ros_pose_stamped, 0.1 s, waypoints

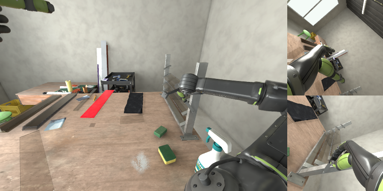R 292 -650 305, -8 -53 -84, 74 -60 31, 14, tips 15 32 124, 21 59 126, 4 62 126, -12 52 122, -28 59 110. L 382 -99 632, 43 -90 9, -90 -44 -2, 96, tips 15 12 123, 21 -106 124, 4 -106 125, -13 -107 122, -28 -104 102. Camera 81 -72 575, 61 -68 -41, -75 -66 0
right_pose: {position: {x: 0.2922, y: -0.6498, z: 0.3048}, orientation: {x: 0.881, y: 0.381, z: -0.149, w: 0.239}}
right_gripper: {position: 0.0138}
right_thumb: {thumb_x: 0.0154, thumb_y: 0.0318, thumb_z: 0.1245}
right_index: {index_x: 0.0211, index_y: 0.0594, index_z: 0.1259}
right_middle: {middle_x: 0.0041, middle_y: 0.0618, middle_z: 0.1256}
right_ring: {ring_x: -0.0125, ring_y: 0.0518, ring_z: 0.1221}
right_little: {little_x: -0.0275, little_y: 0.0593, little_z: 0.1097}
left_pose: {position: {x: 0.3816, y: -0.0993, z: 0.6315}, orientation: {x: 0.569, y: -0.365, z: 0.629, w: 0.384}}
left_gripper: {position: 0.0960}
left_thumb: {thumb_x: 0.0150, thumb_y: 0.0120, thumb_z: 0.1231}
left_index: {index_x: 0.0211, index_y: -0.1056, index_z: 0.1242}
left_middle: {middle_x: 0.0039, middle_y: -0.1062, middle_z: 0.1253}
left_ring: {ring_x: -0.0126, ring_y: -0.1069, ring_z: 0.1215}
left_little: {little_x: -0.0282, little_y: -0.1044, little_z: 0.1022}

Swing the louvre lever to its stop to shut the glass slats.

right_pose: {position: {x: 0.2921, y: -0.6500, z: 0.3047}, orientation: {x: 0.881, y: 0.381, z: -0.150, w: 0.239}}
right_gripper: {position: 0.0006}
right_thumb: {thumb_x: 0.0184, thumb_y: 0.0628, thumb_z: 0.1112}
right_index: {index_x: 0.0202, index_y: 0.0430, index_z: 0.1185}
right_middle: {middle_x: 0.0040, middle_y: 0.0516, middle_z: 0.1213}
right_ring: {ring_x: -0.0125, ring_y: 0.0553, ring_z: 0.1211}
right_little: {little_x: -0.0274, little_y: 0.0573, little_z: 0.1096}
left_pose: {position: {x: 0.3814, y: -0.0995, z: 0.6312}, orientation: {x: 0.569, y: -0.365, z: 0.629, w: 0.384}}
